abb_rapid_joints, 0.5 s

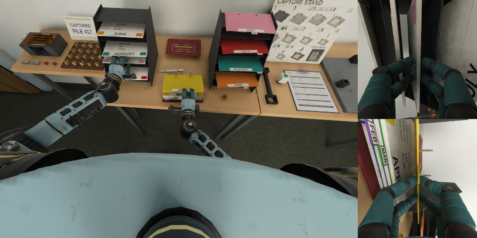R joints -4 6 -46 94 -78 -44 84, 499 -16 73, 98 4 -17, 17 0 99, 0, tips 19 -5 130, 19 7 130, -19 7 130, -19 -5 130. L joints 13 54 -38 102 -35 -33 91, 609 315 138, 98 2 -21, -21 0 -98, 12, tips 18 14 131, 19 -14 131, -19 -14 131, -19 14 131. Torso joints 699. Base. Head 4 67. Camera 111 5 614, 39 2 -92, 6 -100 0
T_ROB_R: MoveAbsJ [-4.2,5.5,-45.8,94.5,-77.8,-44.1,84.0], vmax, fine, tool0;
T_ROB_R: g_MoveTo 0.0;
T_ROB_R: Set_thumb [18.6,-5.3,129.7];
T_ROB_R: Set_index [18.6,7.3,130.3];
T_ROB_R: Set_middle [-18.6,7.4,130.4];
T_ROB_R: Set_ring [-18.6,-5.1,129.7];
T_ROB_L: MoveAbsJ [12.7,54.1,-38.2,102.0,-34.5,-32.7,91.4], vmax, fine, tool0;
T_ROB_L: g_MoveTo 11.6;
T_ROB_L: Set_thumb [18.5,14.1,130.8];
T_ROB_L: Set_index [18.6,-13.7,131.0];
T_ROB_L: Set_middle [-18.6,-14.0,130.6];
T_ROB_L: Set_ring [-18.6,13.8,131.1];
Set_torso [698.6];
Set_base [0.0,0.0,0.0];
Set_head [3.6,66.8];

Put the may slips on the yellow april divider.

T_ROB_R: MoveAbsJ [-4.3,5.5,-45.8,94.6,-77.8,-44.2,84.1], vmax, fine, tool0;
T_ROB_R: Set_thumb [18.6,5.7,124.7];
T_ROB_R: Set_index [18.6,-19.6,111.9];
T_ROB_R: Set_middle [-18.6,-20.6,111.5];
T_ROB_R: Set_ring [-18.6,13.9,118.7];
T_ROB_L: g_MoveTo 0.0;
T_ROB_L: Set_thumb [18.5,3.2,128.2];
T_ROB_L: Set_index [18.6,2.6,125.6];
T_ROB_L: Set_middle [-18.6,0.3,126.2];
T_ROB_L: Set_ring [-18.6,-2.8,125.8];
Set_base [0.0,-0.1,0.0];
